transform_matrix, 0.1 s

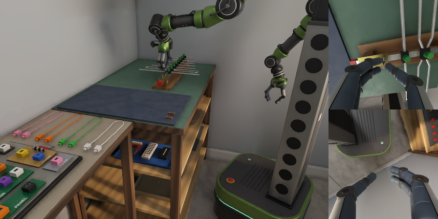R 103 -221 673, 12 0 -99, 99 0 12, 30, tips 0 -24 146, 12 23 147, -12 23 147. L 541 276 899, 1 0 -100, 14 -99 0, 8, tips 0 13 145, 12 -12 146, -12 -12 146. Base. Camera -303 1271 1260, 59 -69 -42, -76 -65 0
right matrix: -0.003 0.993 0.121 0.103 1.000 0.003 0.001 -0.221 0.000 0.121 -0.993 0.673; gripper: 0.030; thumb: 0.000 -0.024 0.146; index: 0.012 0.023 0.147; middle: -0.012 0.023 0.147
left matrix: 0.990 0.141 0.008 0.541 0.141 -0.990 -0.002 0.276 0.008 0.003 -1.000 0.899; gripper: 0.008; thumb: 0.000 0.013 0.145; index: 0.012 -0.012 0.146; middle: -0.012 -0.012 0.146
base: 0.000 0.000 0.000

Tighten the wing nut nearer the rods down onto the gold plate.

right matrix: -0.003 0.993 0.121 0.103 1.000 0.003 0.001 -0.221 0.001 0.121 -0.993 0.673
left matrix: 0.981 0.193 0.000 0.540 0.193 -0.981 0.003 0.276 0.001 -0.003 -1.000 0.887; gripper: 0.007; thumb: 0.000 0.012 0.145; middle: -0.012 -0.011 0.146
